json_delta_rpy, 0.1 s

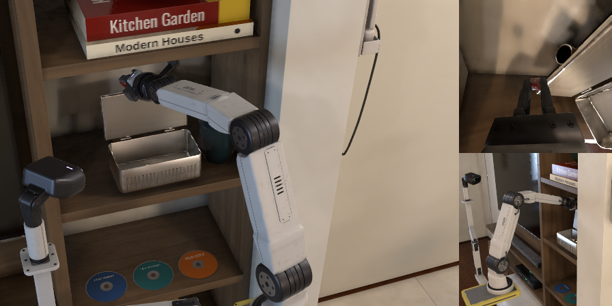R 722 173 254, 89 25 -39, -21 -54 -82, 15. Camera -862 529 1278, 73 -30 -61, -35 -94 4

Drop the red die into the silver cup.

{"arm": {"position": {"x": 8.0, "y": 0.7, "z": 2.4}, "rotation": {"roll": -1.2, "pitch": -1.0, "yaw": 0.7}, "grip": 0.00}}
